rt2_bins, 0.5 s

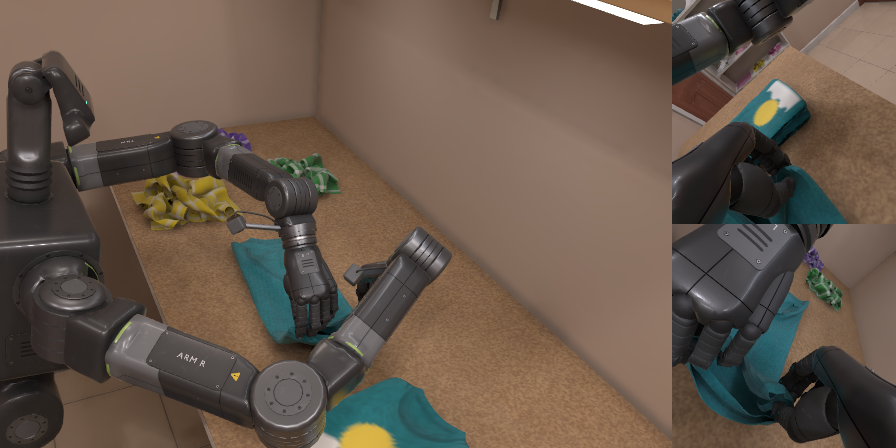R 541 -262 96, 1 2 -100, 14 99 2, 0, tips 16 43 121, 21 58 125, 4 58 124, -12 54 122, -28 56 110. L 414 -234 95, -1 -4 -100, 14 99 -4, 0, tips 16 -43 122, 21 -58 125, 4 -56 124, -13 -53 122, -27 -54 109. Base. Camera -14 -1008 844, 45 72 -52, 87 -50 6

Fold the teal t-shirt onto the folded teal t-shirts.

0 137 168 163 117 129 128 255 128 128 128 128 128 128 128 128 128 128 128 128 128 128 128 132 167 163 114 129 128 255 128 128 128 128 128 128 128 128 128 128 128 128 128 128 128 128 128 128
